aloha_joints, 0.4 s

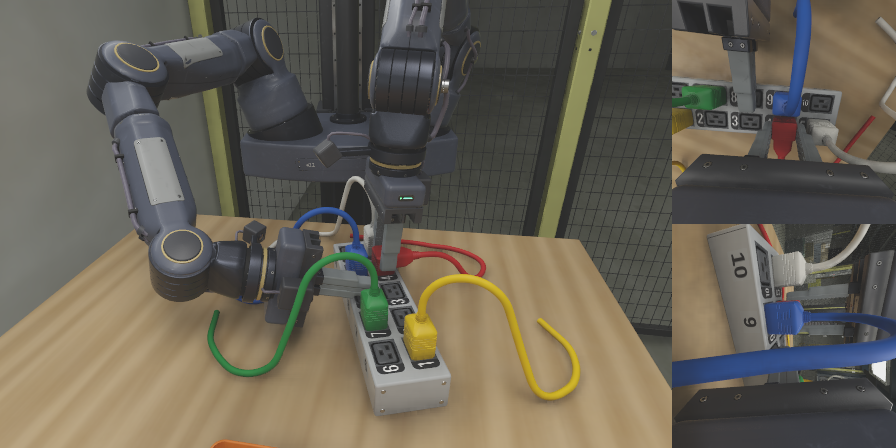R joints 19 84 33 55 19 66 -28, 576 22 56, -17 95 -27, -6 26 96, 0. L joints -34 57 -27 86 10 45 110, 518 47 69, 1 -7 -100, -99 -17 0, 33. Torso joints 579. Camera 1026 -1 380, -89 -3 -46, -2 100 -2
[-0.588, 0.992, -0.473, 1.501, 0.178, 0.786, 1.912, 0.30, 0.334, 1.465, 0.580, 0.958, 0.326, 1.160, -0.481, 0.00, 0.579]

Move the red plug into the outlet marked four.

[-0.589, 0.990, -0.475, 1.495, 0.176, 0.796, 1.912, 0.39, 0.327, 1.472, 0.561, 0.957, 0.307, 1.135, -0.479, 0.00, 0.578]
